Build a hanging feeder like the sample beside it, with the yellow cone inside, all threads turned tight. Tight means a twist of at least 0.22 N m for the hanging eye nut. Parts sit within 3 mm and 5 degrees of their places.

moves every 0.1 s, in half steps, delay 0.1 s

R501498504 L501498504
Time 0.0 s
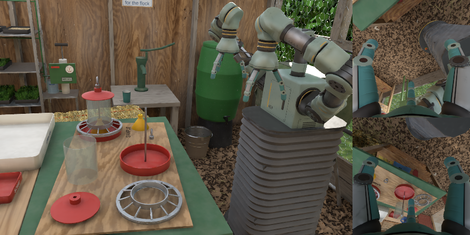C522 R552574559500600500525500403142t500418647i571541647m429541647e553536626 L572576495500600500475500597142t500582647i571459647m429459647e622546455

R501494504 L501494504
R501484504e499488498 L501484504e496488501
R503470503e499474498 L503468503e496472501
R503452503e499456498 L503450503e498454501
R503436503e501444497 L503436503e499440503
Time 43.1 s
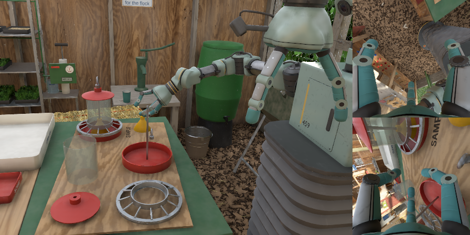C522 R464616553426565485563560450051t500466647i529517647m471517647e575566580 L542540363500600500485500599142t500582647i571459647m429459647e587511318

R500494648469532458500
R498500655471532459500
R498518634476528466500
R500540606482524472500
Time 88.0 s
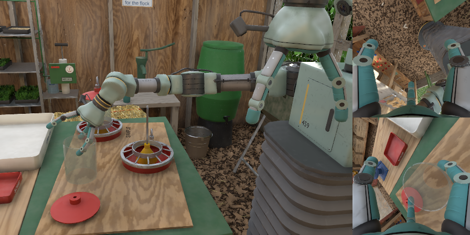C522 R412617475438576484574564519130t500418647i560533645m440534645e516573510 L542540363500600500485500599142t500582647i571459647m429459647e588511318

hold
hold
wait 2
R507478502
R508458504
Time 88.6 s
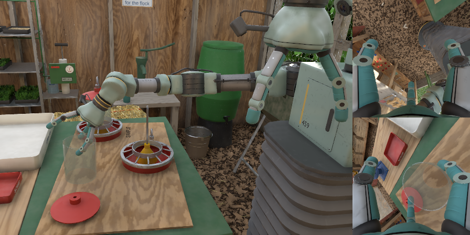C522 R412617475438576484574564519130t500418647i560533646m441533646e516573510 L542540363500600500485500599142t500582647i571459647m429459647e588511318

R518422509502502499500
R532392519502504499500e500454532
R551370531502506499500e511442562
R569362542499510498500e519440580
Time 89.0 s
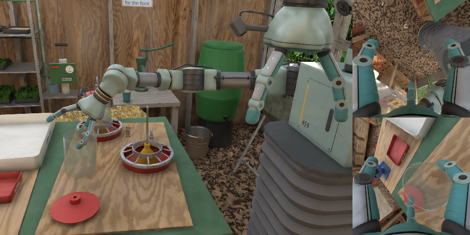C522 R415606476438577485574564518130t500418647i560533646m441533646e517567515 L542540363500600500485500599142t500582647i571459647m429459647e588511318

R583362550499512498500
R590364553499512498500
R593368555499512498500
R594368557500514500500
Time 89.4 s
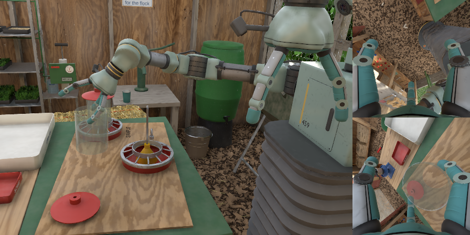C522 R426585483437577488575564514130t500418647i560533646m441533646e521557530 L542540363500600500485500599142t500582647i571459647m429459647e588511318

R593368555500514500500
R593368555502514499500
R594370557501514497500
R596374558501514497500
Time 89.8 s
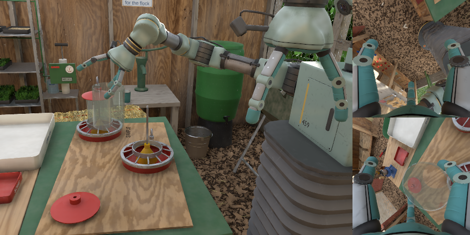C522 R440566491436576493576564509130t500418647i560533646m441533646e528545540 L542540363500600500485500599142t500582647i571459647m429459647e588511318

R607390565499514498500
R615414568500514500500
R615458570500512500500
R607498565500512500500
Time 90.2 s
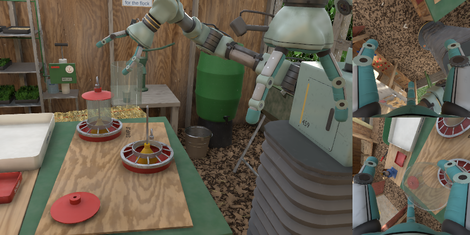C522 R455550501436577498577564503130t500418647i560533646m441533646e537537550 L542540363500600500485500599142t500582647i571459647m429459647e588511318

R583522550
R556528534
R531520517
hold
